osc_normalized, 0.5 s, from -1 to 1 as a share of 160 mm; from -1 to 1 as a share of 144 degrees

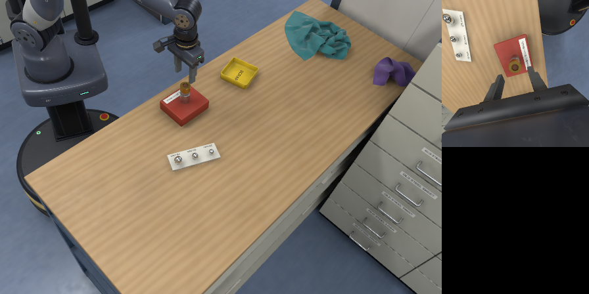R 361 390 1016, 0 1 -100, -92 -38 -1, 52. Camera 1183 64 1883, -50 30 -81, 39 92 10

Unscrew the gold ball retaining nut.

[0.004, -0.003, -0.153, 0.000, 0.000, 0.000, 0.05]
